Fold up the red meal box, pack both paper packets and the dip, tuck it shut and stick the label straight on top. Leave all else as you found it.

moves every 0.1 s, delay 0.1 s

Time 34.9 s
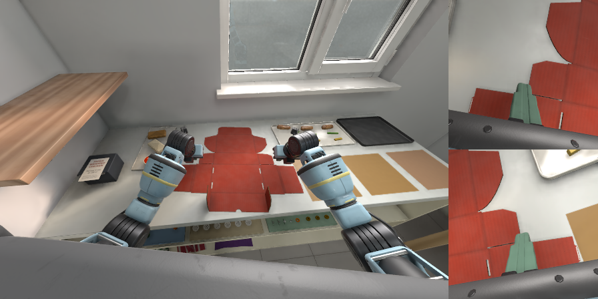C546 R563638370498590544600502500000e587605273 L463638371502590543600498498000e431613279 E505546

R505511508 L495511507
L499503502
hold
hold
hold
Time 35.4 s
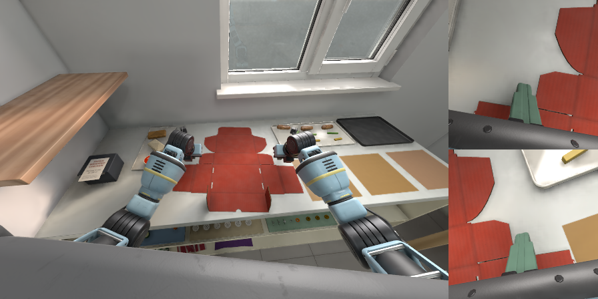C546 R565641374501590544600500499000e586603276 L460641374500590543600500499000e431611281 E505546

R500501500
L501501500
hold
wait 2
R496506502 L503506501
R493511504 L507511502501500500500
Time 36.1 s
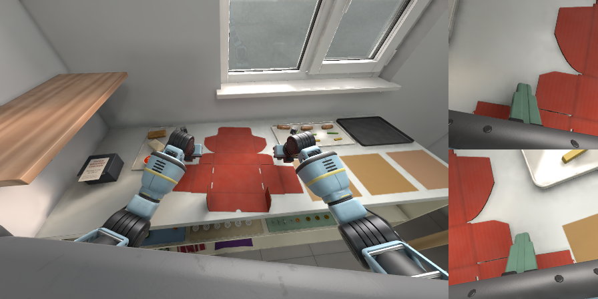C546 R565641374501590544600500499000e586603276 L461642374500590543600500499000e431611281 E505546

R491512504499499500500 L509512502
R491509503 L509509502
R491506502 L509504501
R491502501 L509503500
R493499500 L508500500
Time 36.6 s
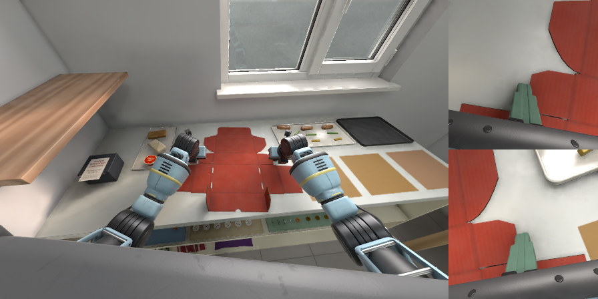C546 R561646376501590544600499499000e582603278 L464645376499590544600501500000e434612282 E505546

R494495500 L508497500
R493489501 L509490500
R491483501500499503500 L510483500500502498500
R486478500500497507500 L514478499500503494500
R485480500500496509500 L514481499500504491500
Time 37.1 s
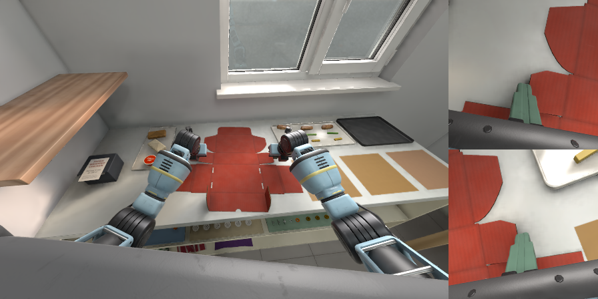C546 R560640375501590543600500499000e582602279 L466640375499590544600501499000e435611283 E505546

R499503500500498503500 L501503500500502496500
R513527499500502496500 L486527500500499504500
R507529499500502496500 L492528500499498505500
R495512501 L505513500
R491496500500499502500 L507504499
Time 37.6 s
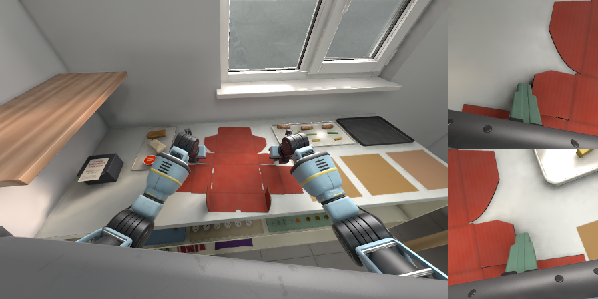C546 R561645375500590544600500499000e582603277 L465645375500590544600501499000e434611281 E505546

R490488499500497506500
R485481500500495510500 L503502499
R479478500500494512500
R468479500500493514500 L503501499
R459484500500492514500 L502501499
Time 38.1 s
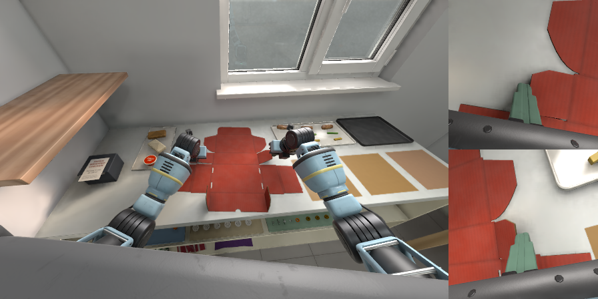C546 R556636376486589544599514505000e582602279 L465645376499590544600501499000e435611282 E505546

R458494501500493512500 L500501500500500499500
R459503501500495511500
R463513500500496508500
R467519500500497506500
R476524500
